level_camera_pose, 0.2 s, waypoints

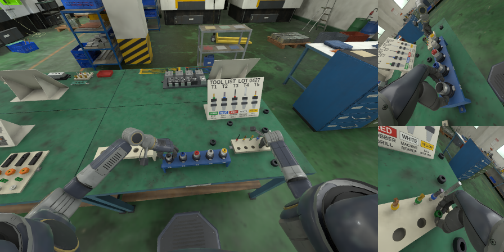R 467 702 427, 0 100 -1, 70 1 71, 16, tips 15 32 123, 24 63 126, 6 62 124, -10 40 63, -21 39 57. L -110 618 307, 0 100 0, -96 0 -27, 40, tips 15 -20 124, 23 -74 125, 6 -75 125, -10 -42 59, -22 -40 54. Base. Camera 741, 0 77 64, 100 0 0
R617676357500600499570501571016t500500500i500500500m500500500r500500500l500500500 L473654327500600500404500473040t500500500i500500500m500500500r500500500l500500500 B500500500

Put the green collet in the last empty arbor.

R617672357500600500570500571001t502511497i499491497m500495499r500500495l500500497 L473652327500600500403500474040t500501500m501500500r500501505l500501505
